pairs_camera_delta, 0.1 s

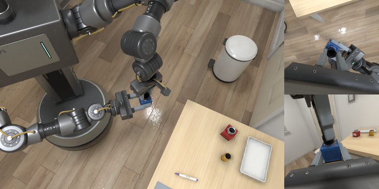R 18 21 917, 96 -25 14, 28 86 -42, 45. L 14 0 870, -2 44 90, -81 52 -27, 29. Camera 930, 1 -44 -90

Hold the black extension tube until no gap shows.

R: position x=+0 y=+0 z=+0 rotation rx=+0.0 ry=+0.1 rz=-0.1 grip=-10 | L: position x=-1 y=+0 z=+0 rotation rx=-0.2 ry=+4.9 rz=+9.9 grip=-8
